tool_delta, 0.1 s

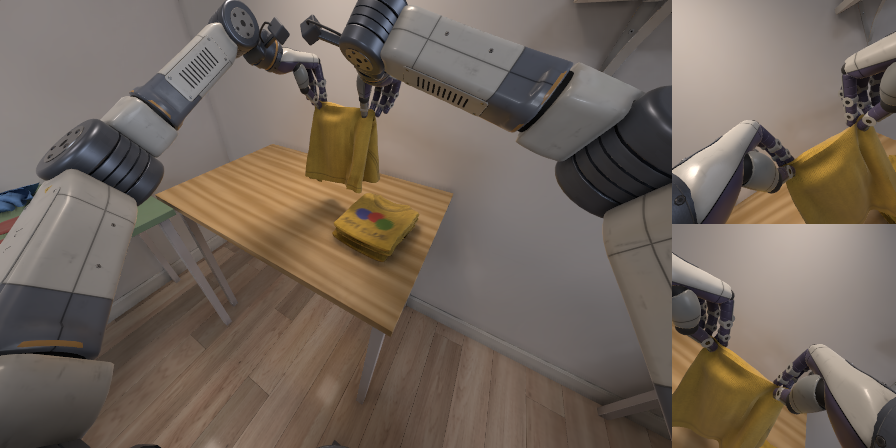R 70 130 559, -3 90 43, 39 -38 84, 1, tips 17 40 124, 22 54 127, 5 58 125, -12 49 121, -28 50 109. L -40 128 639, 38 91 18, -60 39 -70, 1, tips 16 -38 124, 22 -53 126, 6 -54 126, -13 -47 122, -28 -49 109. Base. Head 9 40. Camera 455, 0 64 77, 100 0 0

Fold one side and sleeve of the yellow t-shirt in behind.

R476510498499500500499t503538479i496474488m500491497r500500501l500500500 L520485508501500500499t504462480i497524488m499511494r500500500l500500500 B500500500
